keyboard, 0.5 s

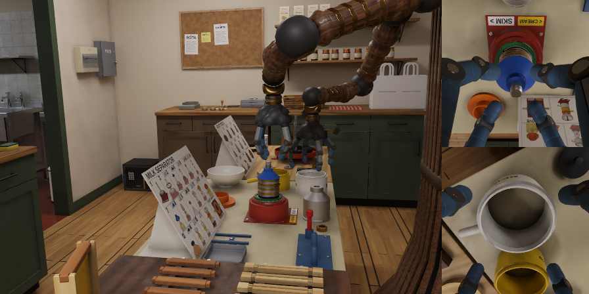R 377 424 1782, 0 100 0, -99 0 -14, 147, tips 0 -83 179, 83 0 179, 0 84 179, -83 0 179. L 181 321 1506, 0 100 0, 55 0 -84, 59, tips 0 39 179, 40 0 179, 0 -39 179, -40 0 179. Base. Camera 1337, -1 19 98, 100 3 0

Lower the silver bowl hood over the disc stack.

L> d92 f34 s17
